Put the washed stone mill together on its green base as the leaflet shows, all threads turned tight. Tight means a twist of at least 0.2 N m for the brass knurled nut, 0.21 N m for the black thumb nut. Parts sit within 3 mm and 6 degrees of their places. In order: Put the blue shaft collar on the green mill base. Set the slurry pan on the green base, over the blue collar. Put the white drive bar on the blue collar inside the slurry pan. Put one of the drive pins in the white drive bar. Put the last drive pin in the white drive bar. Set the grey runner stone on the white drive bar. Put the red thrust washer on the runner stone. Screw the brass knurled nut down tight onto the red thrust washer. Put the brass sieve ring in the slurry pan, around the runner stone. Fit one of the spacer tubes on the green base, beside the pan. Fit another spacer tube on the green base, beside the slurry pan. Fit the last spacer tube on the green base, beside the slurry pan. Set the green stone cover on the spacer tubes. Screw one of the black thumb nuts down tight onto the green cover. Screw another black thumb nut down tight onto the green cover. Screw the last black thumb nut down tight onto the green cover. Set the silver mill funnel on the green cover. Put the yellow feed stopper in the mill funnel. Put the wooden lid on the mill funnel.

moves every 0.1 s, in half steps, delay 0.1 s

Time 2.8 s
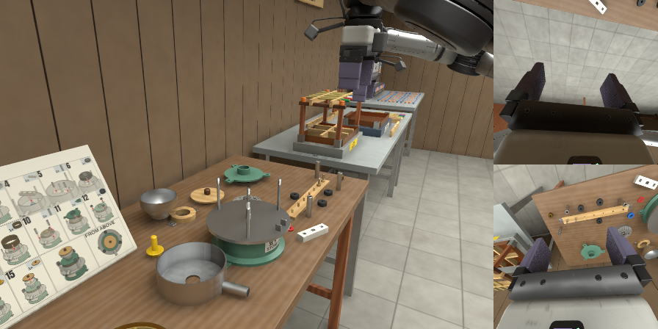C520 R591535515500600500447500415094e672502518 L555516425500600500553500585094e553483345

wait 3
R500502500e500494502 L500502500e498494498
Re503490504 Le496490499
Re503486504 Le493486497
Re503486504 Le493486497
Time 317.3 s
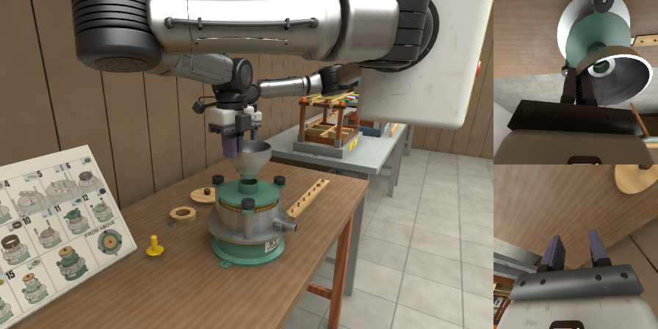C520 R498579543498600499406498467042e578526562 L490558433501600500572500569006e458490361

L500502500
hold
L500500502
hold
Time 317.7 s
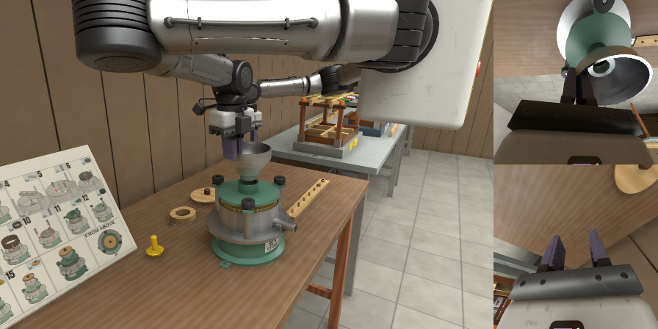C520 R498579543498600499406498467042e578525562 L490558434501600500572500570006e458491361

L500500500
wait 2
L503496504495500505500
L505496505490500510500
L506498507488500513500
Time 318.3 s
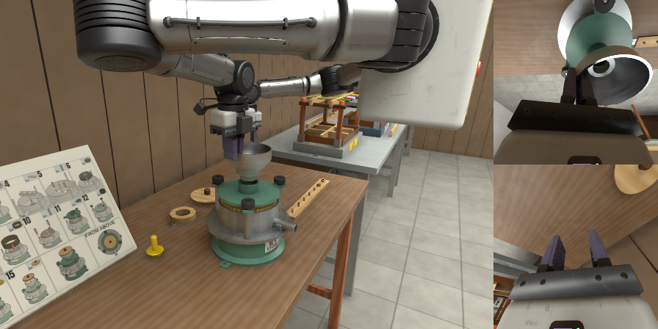C520 R498579542498600499406498467042e578525562 L491558434497600496572505570006e457490365

L505500505492500510500
L502502502495502505500
L502506500
L502506502500500500500
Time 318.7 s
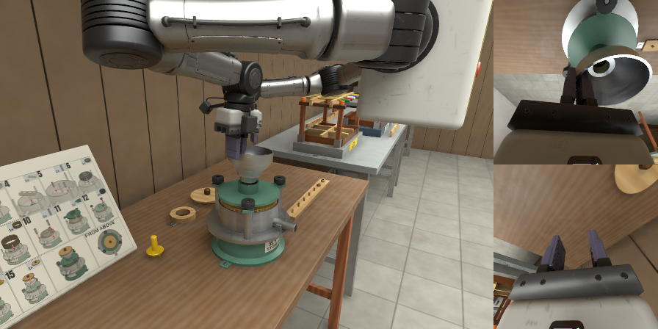C520 R498579543498600499406498467042e578525562 L491559435492599492572512569006e456490370

L503504504
L503502504
L502502502502500498500
L498504498505500495500
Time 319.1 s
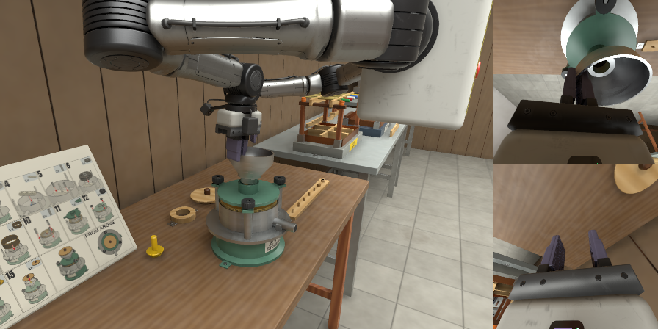C520 R498579543498600499406498467042e578525562 L492560435492599492572511569006e456491371

L497506495508500490500
L495506495510500490500
L495506495509500492500
L497508495507500493500
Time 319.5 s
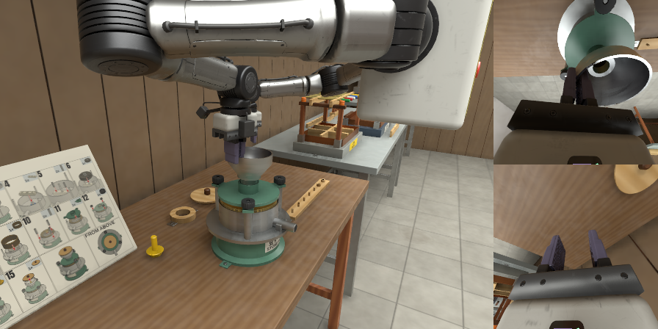C520 R498579542498600499406498467042e578525562 L491561434498600498572503569006e457493364

L497508496505500495500
hold
hold
hold
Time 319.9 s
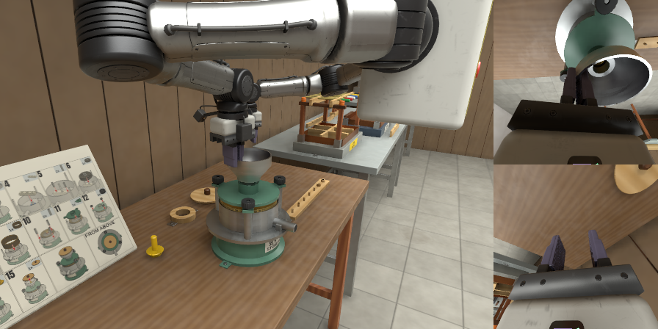C520 R498579543498600499406498467042e578525562 L490562434500600500572500569006e458494362

L500504500
L500508500
L500510500
L500508500
L500506498
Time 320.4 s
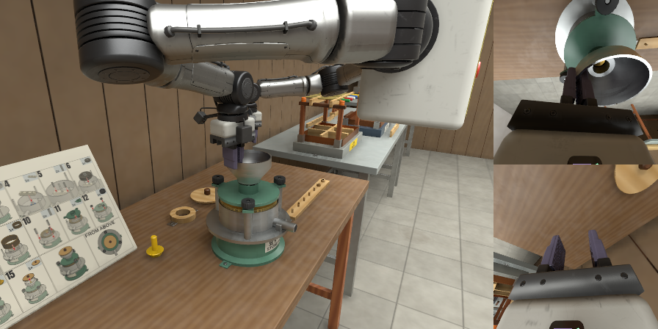C520 R498579543498600499406498467042e578525562 L490564434500600500572500569006e458495362

hold
hold
L500498500
L500500500500500500516
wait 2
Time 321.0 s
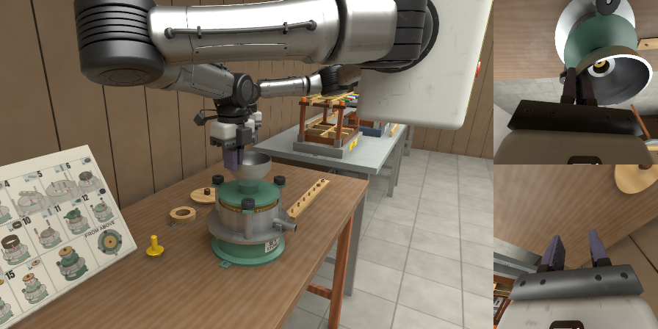C520 R498579543498600499406498467042e578525562 L490565434500600500572500570006e458495362

hold
hold
hold
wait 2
L500484500
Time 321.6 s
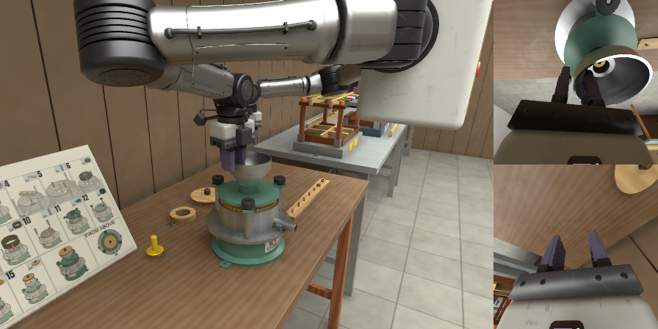C520 R498579543498600499406498467042e578525562 L490565434500600500572500570022e458495362

L498470500500500500513
L492462500e501472494
L484462499
L456472497
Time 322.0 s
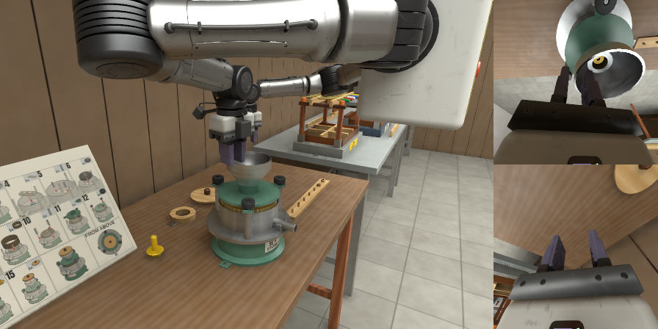C520 R498579543498600499406498467042e578526562 L489558433500600500572500570032e458490360

L429486494
L409502494
L401516494
L403530494e504506489
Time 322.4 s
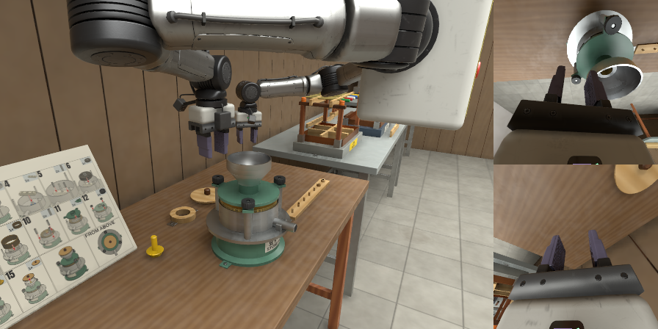C520 R498579542498600499406498467042e578526562 L473557432501600500572499570035e460489354

L407542495e500508502
L415554495
L421566494
L431578494
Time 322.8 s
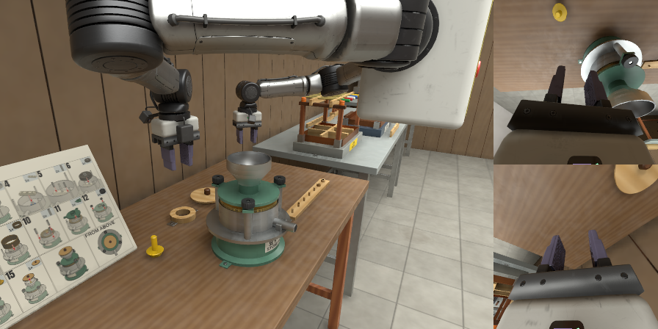C520 R498579543498600499406498467042e578525562 L454566431501600500572499570035e460493355

R500500500 L442586496
L455592499
L465596499e495542536
L477596499
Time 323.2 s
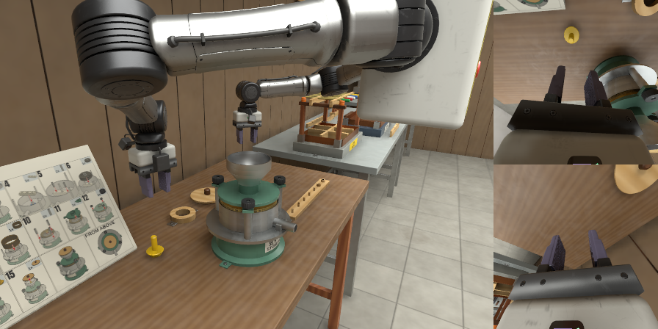C520 R498579543498600499406498467042e578525562 L442584430501600500572499570035e459502361

L486586501
L496564499
L500536500
L500518500
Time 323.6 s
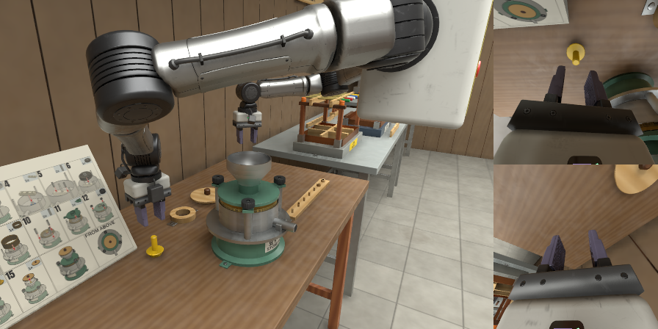C520 R498579543498600499406498467042e578525562 L439600430501600500572499570035e459509365

L500510500
L500506502
L500504502
hold
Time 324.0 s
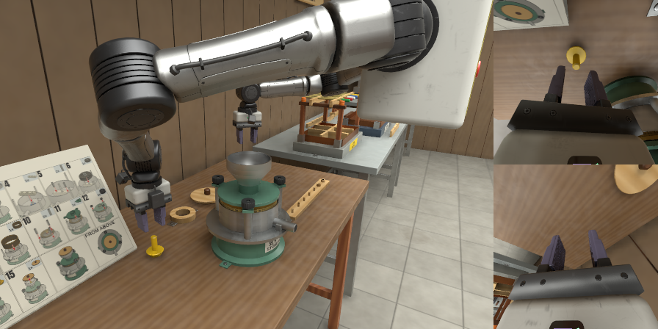C520 R498579543498600499406498467042e578525562 L439602430500600500572500570035e459510366

hold
hold
L502514500
L502530500
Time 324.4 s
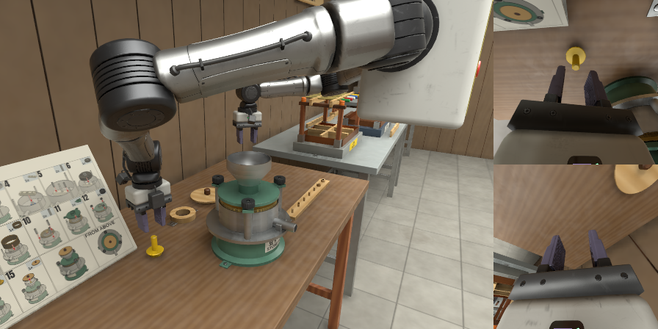C520 R498579543498600499406498467042e578525562 L439604430500600500572500570035e459511366

L504540499
L502540500500500500465
L500536500
L500530502e501514516
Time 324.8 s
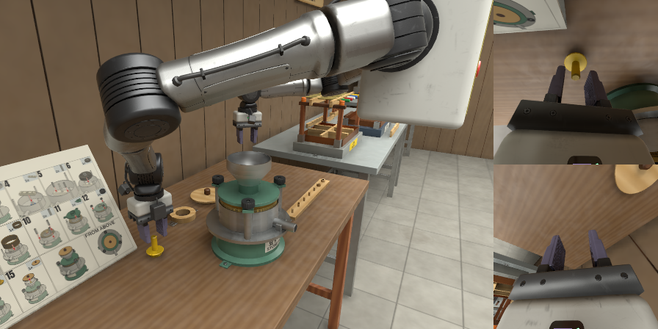C520 R498579543498600499406498467042e578525562 L440612430500600500572500570035e460516369

L500518500
hold
hold
hold
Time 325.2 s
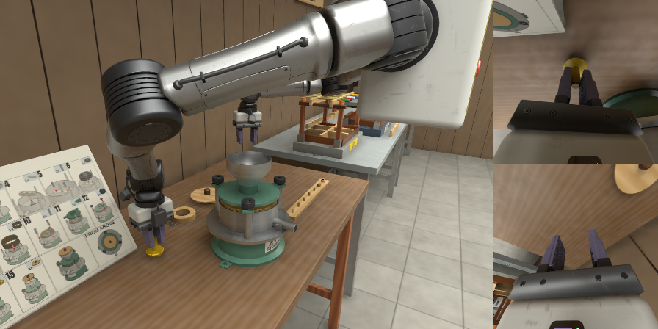C520 R498579542498600499406498467042e578525562 L440614430500600500572500570014e460517370

hold
hold
hold
L500484500
L500466502
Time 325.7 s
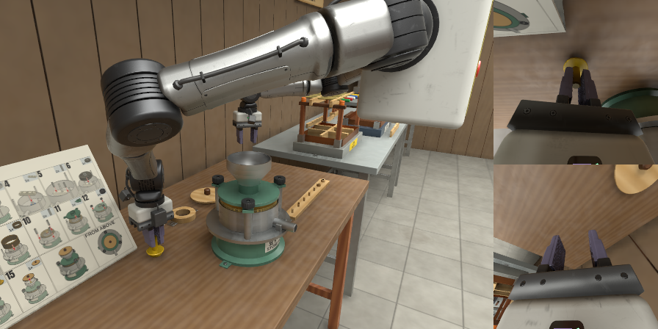C520 R498579543498600499406498467042e578525562 L440613430500600500572500570013e460516369

L500440502
L504418501
L511404502e494446471
L519398502e496444470
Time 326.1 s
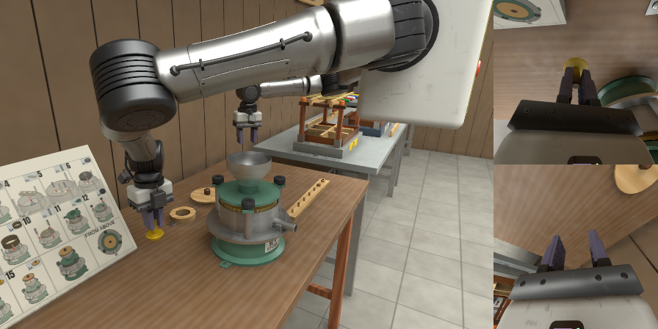C520 R498579542498600499406498467042e578525562 L441597431500600500572500570013e459507364

L526398505e498446472
L532400508e501450473
L540402508e502456479
L547406511e502456481
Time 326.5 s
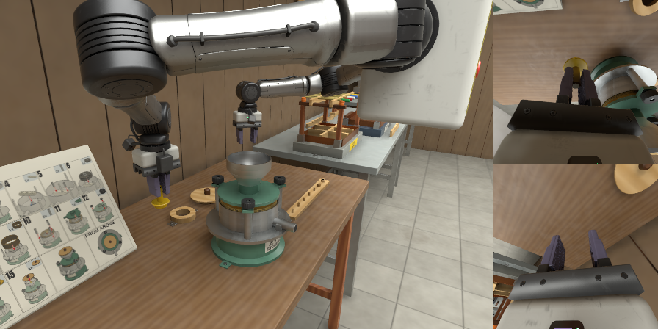C520 R498579543498600499406498467042e578525562 L448575432500600500572500570013e459496358

L556412513
L564418513
L573424516
L579432516
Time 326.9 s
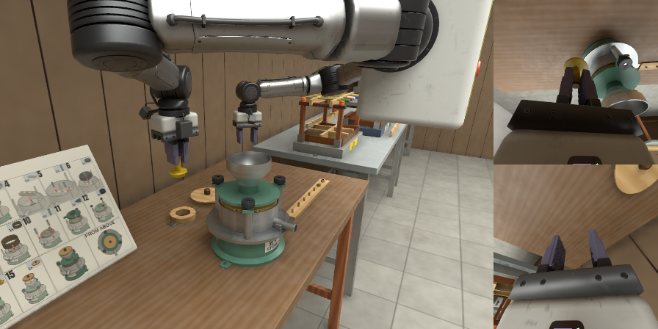C520 R498579542498600499406498467042e578525562 L461557435500600500572500570013e459489356

L586442519
L592452520e493470534
L596466521e490476543
L599484523
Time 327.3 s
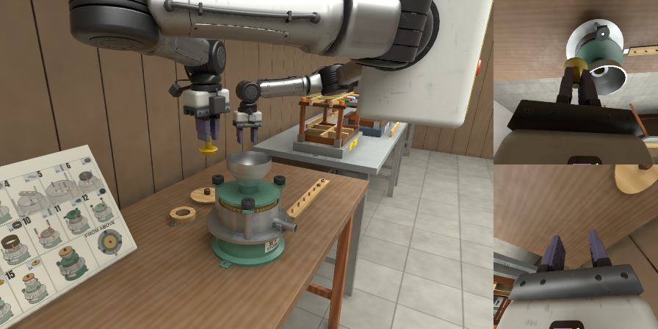C520 R498579543498600499406498467042e578525562 L481546439500600500572500570013e458483362

L596514521
L588540519
L560564512
L534574507
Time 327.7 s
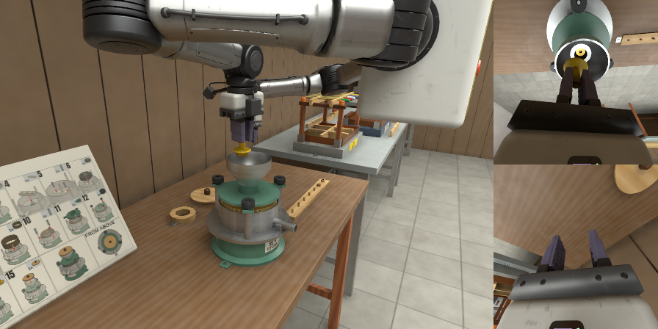C520 R498579543498600499406498467042e578525562 L498554443500600500572500570013e456488375

L513560501
L502536500e499516506
L498520500
L498510500
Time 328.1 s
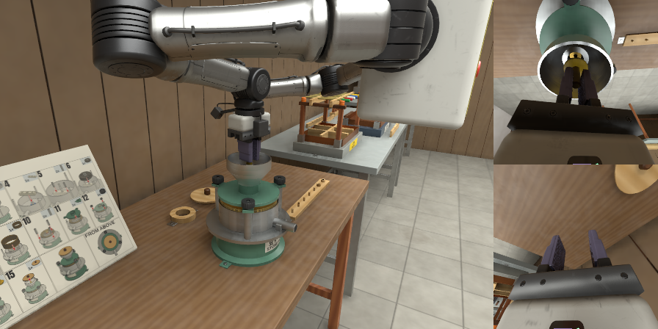C520 R498580542498600499406498467042e578526562 L500563443500600500572500570013e456494378

L500504500
hold
L500502500
hold
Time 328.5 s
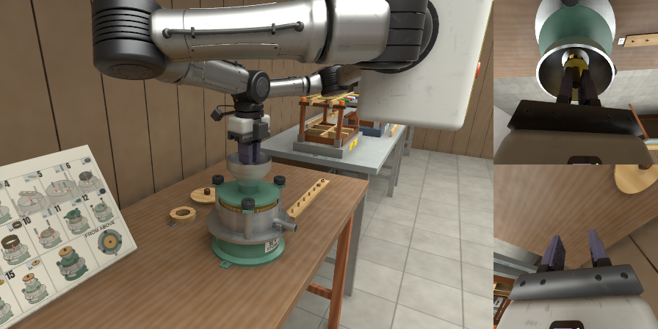C520 R498579543498600499406498467042e578526562 L500564443500600500572500570013e456494378

hold
hold
L500504498
L500508498
L500512500
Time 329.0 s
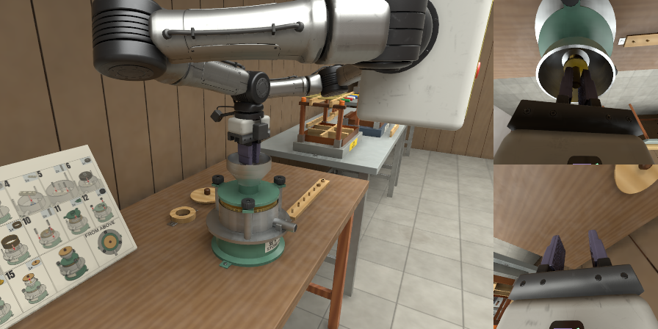C520 R498579543498600499406498467042e578526562 L500565443500600500572500570013e456495378

L500512500
L500512500
L500510500
hold
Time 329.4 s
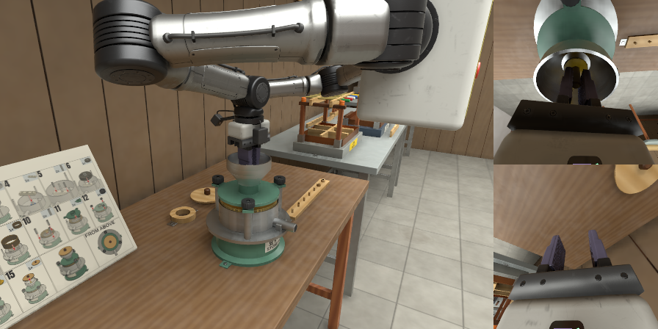C520 R498579543498600499406498467042e578526562 L500567443500600500572500570013e456497378

hold
hold
L500504500
L500510500
L500512500
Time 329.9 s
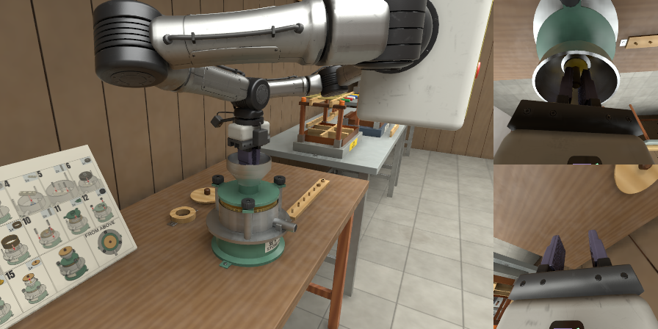C520 R498579543498600499406498467042e578526562 L500568443500600500572500570013e456497378

L500512500
L500514500
L500520500
L500524500
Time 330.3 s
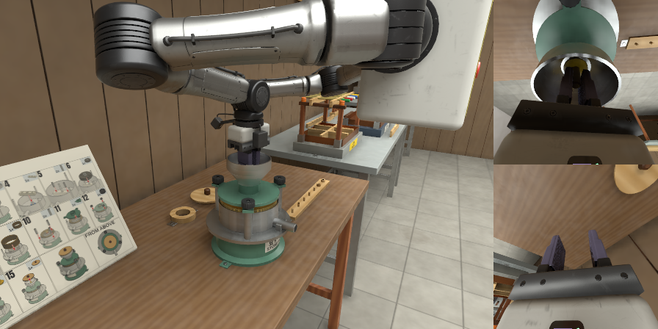C520 R498579542498600499406498467042e578526562 L500569443500600500572500569013e456498378

L500528500
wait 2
L500520500
L500512500
L500504500
L500500500
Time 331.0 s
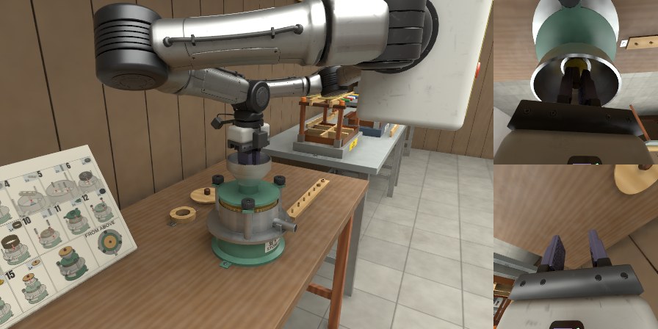C520 R498580542498600499406498467042e578526562 L500569443500600500572500569013e456498378

L500496500
L500494500
hold
hold
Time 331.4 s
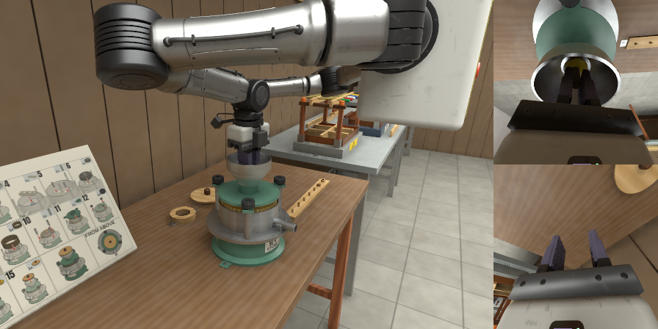C520 R498579543498600499406498467042e578526562 L500568443500600500572500570013e456498378

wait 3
L500502500
L500506500
hold
hold
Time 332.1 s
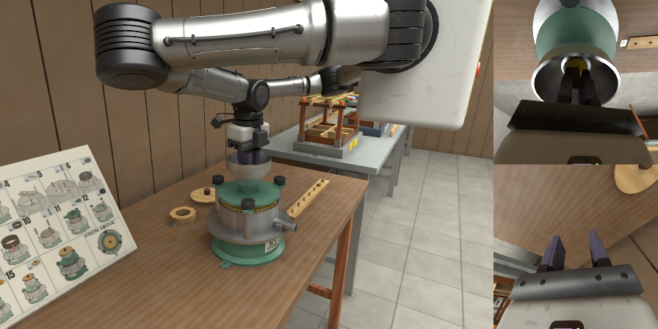C520 R498579543498600499406498467042e578526562 L500569443500600500572500570013e456498378

hold
L500500500500500500513
hold
hold
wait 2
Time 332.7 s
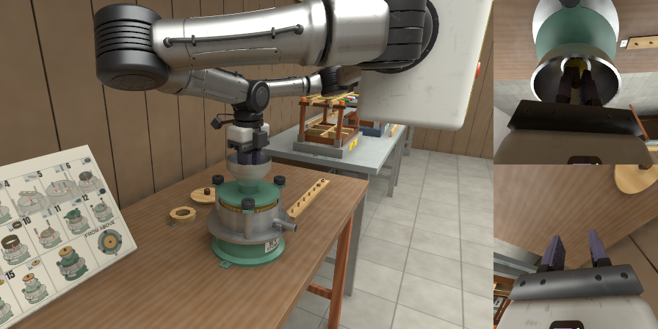C520 R498579543498600499406498467042e578526562 L500569443500600500572500570025e456498378

hold
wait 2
R488508490 L500484500
R473516479 L500468500
R453528463e451510469 L497454495
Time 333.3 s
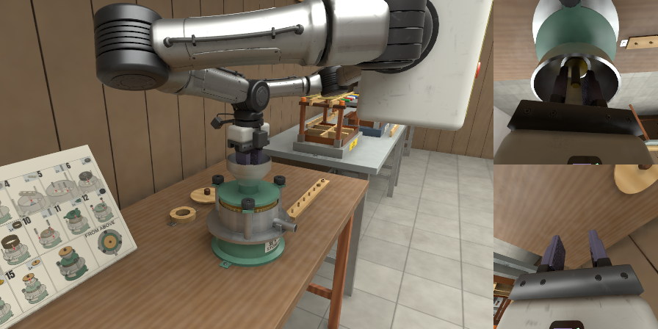C520 R497581541498600499406498467042e575527560 L500567443500600500572499570026e456496378

R439536451 L491448486
R427544442 L474452464
R426550438 L458462437e513464403
R423552436 L446474417
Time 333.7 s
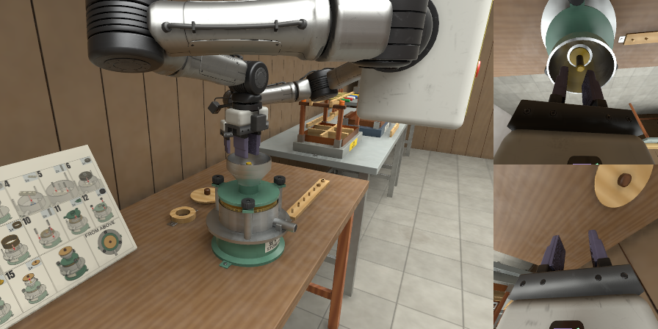C520 R483589531499600499406499467042e560531548 L496557438500600500572500570026e457489365

R424554438 L441486412
R431558445 L441496410
R441556451 L441500410
R461542467e457512439 L441506410
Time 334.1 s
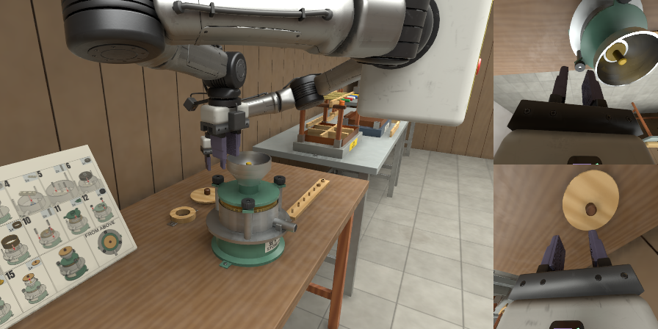C520 R468600518499600499406499467042e545534529 L484554419501600500572499570026e467488338

R478528484 L441510410
R491516498 L441514412
R496510499 L441518414
L441526412
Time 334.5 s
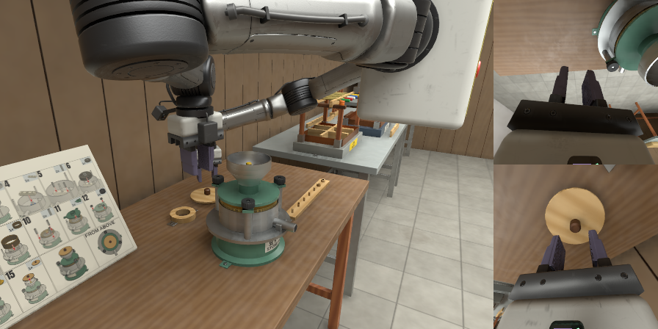C520 R464606515499600499406498467042e541535524 L471556399501600500572499570026e481491318

R500504500 L441532414
R500502502 L445542420
L447552423
L456564436
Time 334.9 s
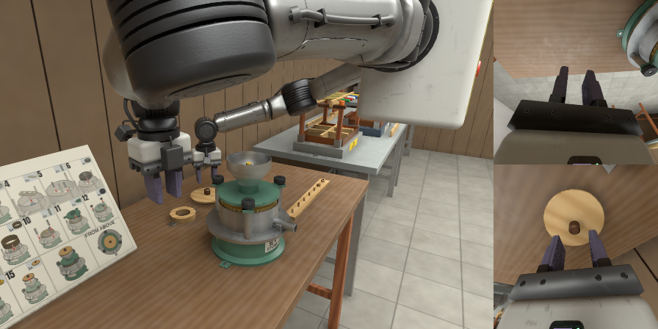C520 R463607515498600499406498467042e541536523 L459564381501600500572499570026e491493310

L468570452
L482560473
L492542489
L498522498
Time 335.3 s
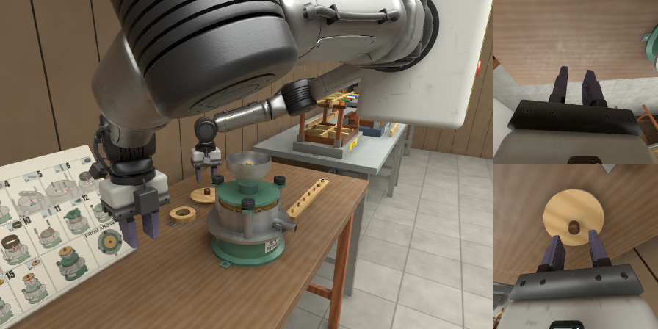C520 R463607515498600499406498467042e541536523 L453577372501600500572499570026e490494310

hold
hold
hold
hold
R500512498
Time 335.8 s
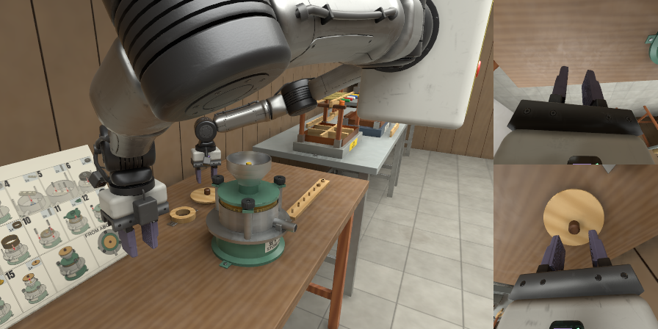C520 R463607515498600499406498467042e541536523 L452579372500600500572500570026e490494311

R502526498
R502538498 L500500498
R502540498500500500460
R500536498500500500460
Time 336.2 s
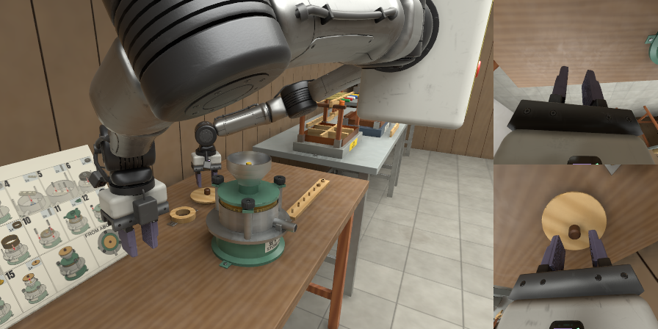C520 R463613514498600499406498467042e540538518 L452579372500600500572500570026e490494311

R498528500500500500460
R500516500500500500464
hold
hold
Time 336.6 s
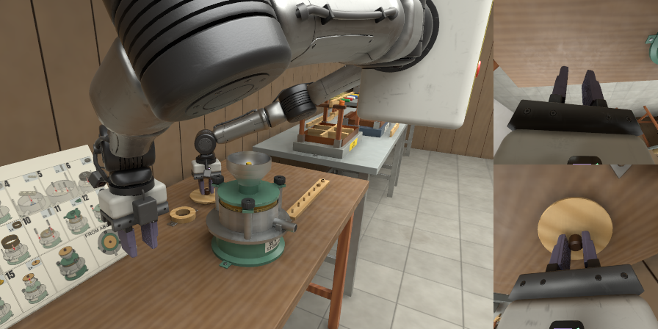C520 R463617514499600499406498467021e539539515 L452579372500600500572500570026e490494311

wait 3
R500502502
hold
hold
R502486502
R502466502
R504436501
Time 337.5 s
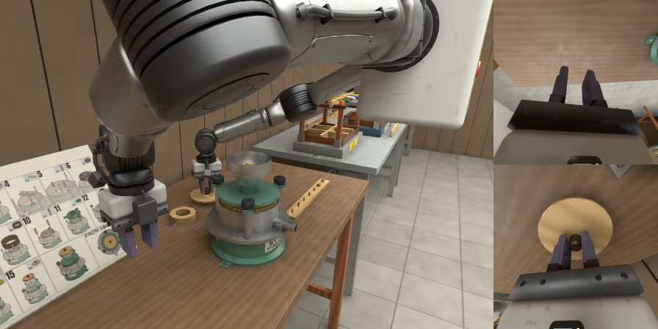C520 R464614514498600499406498467021e540538518 L452579372500600500572500570026e490494311

R507412496e520472569
R516398490e523464573
R525394485500498500500
R534396475
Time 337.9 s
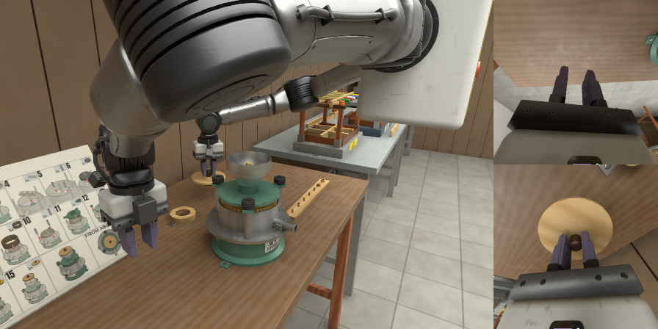C520 R467594512498600500406498466021e546532533 L452579372500600500572500570026e490494310

R540400467500498498500
R545408460500496498500
R548412453500496500500e515472534
R552418444498496500500
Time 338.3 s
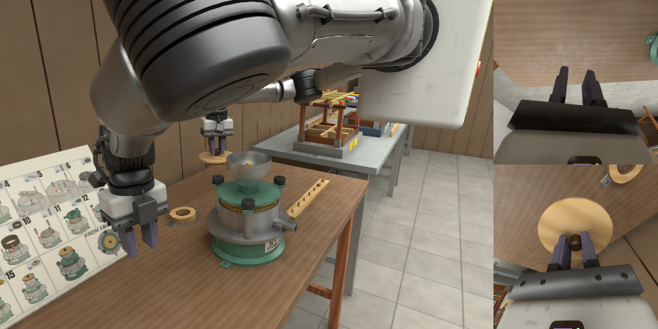C520 R476574504497600500407498464021e550527542 L452579372500600500572500570026e490494311

R554424436498494498500
R552432428500494498500
R551438422500494500500
R548444415500494500500e479486486
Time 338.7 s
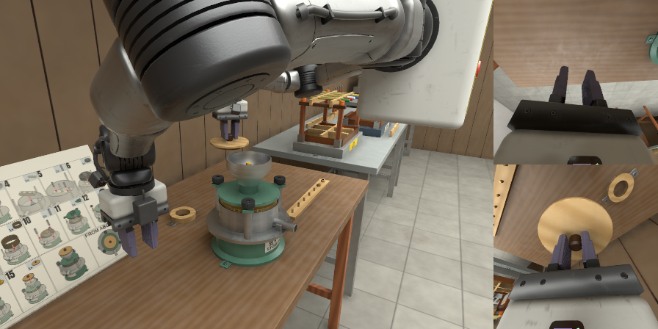C520 R488559490497600500408497461021e550524543 L452579372500600500572500570026e490494311

R545452409498494498500e466464483
R541460404498494498500e460466474
R536468399500494500500e453466461
R531478394500494500500e449466449
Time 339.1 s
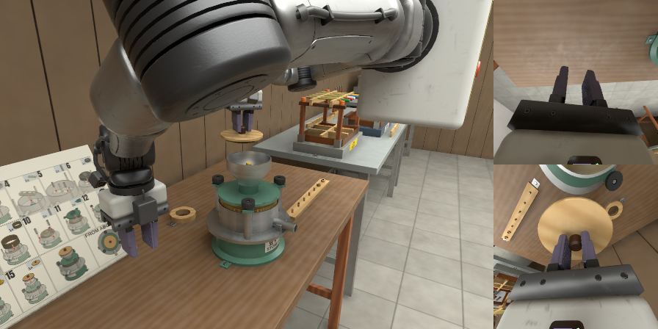C520 R497550470497600499410497457021e542517538 L452579372500600500572500570026e490494311

R525486393498492500500e448476437
R515498397498494500500
R509510406500494500500
R503514434
